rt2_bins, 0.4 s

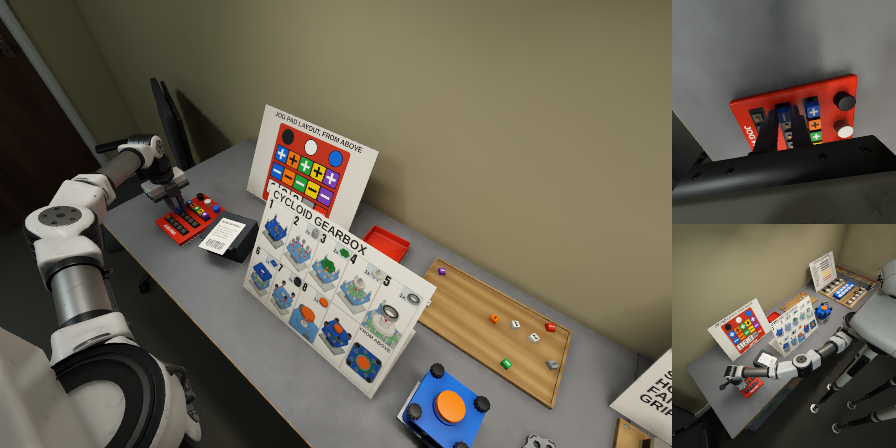R 553 612 42, 1 -1 -100, 100 1 1, 17. Base. Camera 336 -193 727, 53 42 -74, 64 -77 2

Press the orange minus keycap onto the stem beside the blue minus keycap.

0 128 127 138 128 128 128 180 128 128 128
